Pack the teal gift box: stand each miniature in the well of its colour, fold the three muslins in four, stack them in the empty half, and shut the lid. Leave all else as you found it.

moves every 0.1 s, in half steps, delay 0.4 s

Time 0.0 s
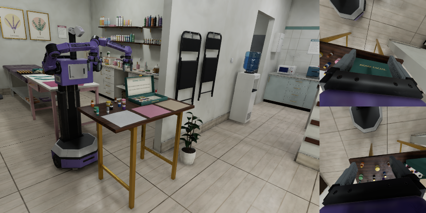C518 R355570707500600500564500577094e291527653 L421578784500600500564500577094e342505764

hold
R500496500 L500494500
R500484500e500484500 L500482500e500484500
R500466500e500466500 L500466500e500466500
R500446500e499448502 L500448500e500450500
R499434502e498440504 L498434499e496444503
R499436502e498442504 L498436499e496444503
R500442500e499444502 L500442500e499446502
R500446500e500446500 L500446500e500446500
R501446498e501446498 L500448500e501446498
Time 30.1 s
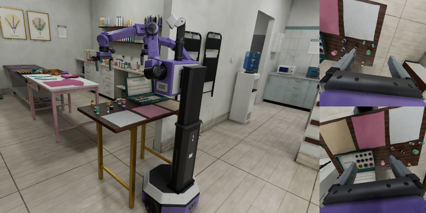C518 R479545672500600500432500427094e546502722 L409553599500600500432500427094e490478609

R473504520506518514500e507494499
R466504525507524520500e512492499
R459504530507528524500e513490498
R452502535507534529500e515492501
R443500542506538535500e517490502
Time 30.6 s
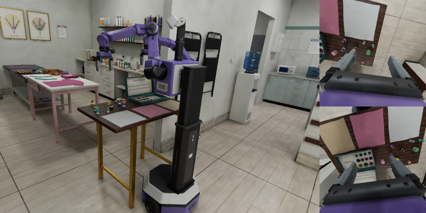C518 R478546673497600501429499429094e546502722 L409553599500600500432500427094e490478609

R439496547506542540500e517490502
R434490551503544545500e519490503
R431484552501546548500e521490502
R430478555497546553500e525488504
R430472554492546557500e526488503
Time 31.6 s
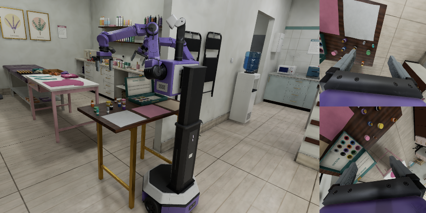C518 R455543690454587519413459474094e553499723 L409553599500600500432500427094e490478609

R455444524457520563500e538488502
R465444515450512559500e538488502
R475448505444506554500e539488503
R484452496440496548500e539490503
R493444483444482545500e540496506
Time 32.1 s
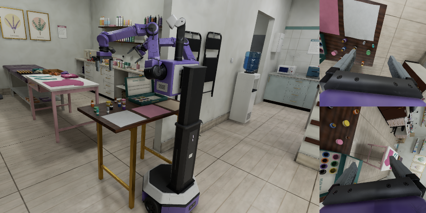C518 R442534700425563521437423506094e559496723 L409553599500600500432500427094e490478609

R498426465465460545500e539506516
R511406449497436548500e539522530
R531408442530422550500e537534540
R554430450553416544500e539544546
R576464473564422537500e544552549
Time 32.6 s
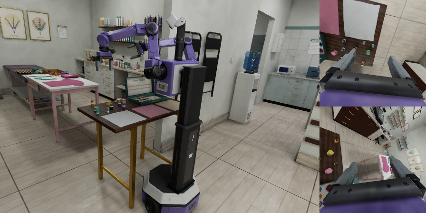C518 R436523701407536505469414540094e567494724 L409553599500600500432500427094e490478609

R593504509569430523500e552558551
R606544552573442512500e564566550
R610576591572456500500e569570544
R612602621574468490500e573572537
R611622644575480479500e573570530
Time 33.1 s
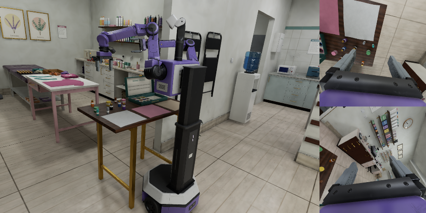C518 R443507691409509460484402514094e575500730 L409553599500600500432500427094e490478609

R614634661572488471500e570568522
R618640674570498463500e567564515
R624640684567506456500e563562509
R629632687563512454500e560556503
R635622684560516452500e556550498
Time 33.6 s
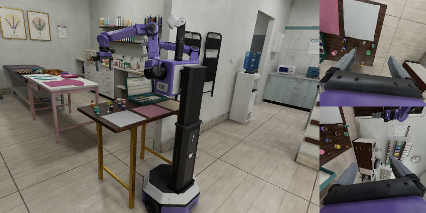C518 R465522708425535444488409460094e589514739 L409553599500600500432500427094e490478609

R640608675553520451500e553548494
R640594661549522451500e547544493
R637580646542524455500e543540491
R633566628537524456500e537532490
R623552609531522460500e532528490
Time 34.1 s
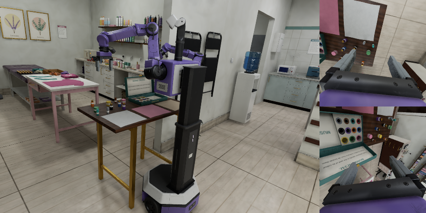C518 R490550744440575471465443426094e603527741 L409553599500600500432500427094e490478609

R610540591525520466500e528524490
R591530571521516473500e523520492
R571520554516512479500e517516493
R551512536511508483500
R530506521507506490500
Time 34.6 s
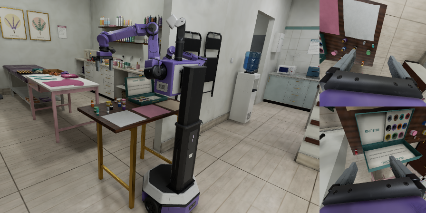C518 R518566774465594504441481422094e612535739 L409553599500600500432500427094e490478609

hold
hold
R500500500
hold
hold
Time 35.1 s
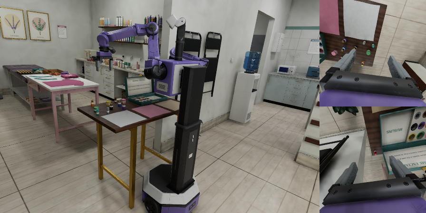C518 R532571785480597517432499426094e616538738 L409553599500600500432500427094e490478609

R500502500 L500502500
R500514500e497512501 L500514500e500514500
R500530500e497530501 L500530500e500532500
R500548500e499546502 L500550500e500548500
R498562499e500556500 L500564500e497554501
R498566499e500556500 L500566500e497554501
R500560500e500556500 L500560500e497554501
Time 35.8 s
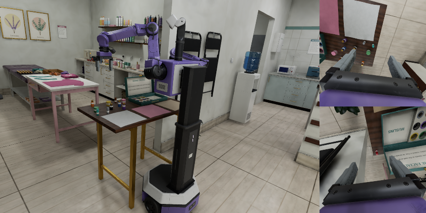C518 R533571785481597518432500427094e616538738 L409553599500600500432500427094e490478609

R500552500e500554500 L500552500e500554500
R500552500e500554500 L501552498e500554500
R500552500e499552502 L501552498e500554500
R500552500e500552500 L500552500e500554500
R500546500e497552501 L500546500e503554499
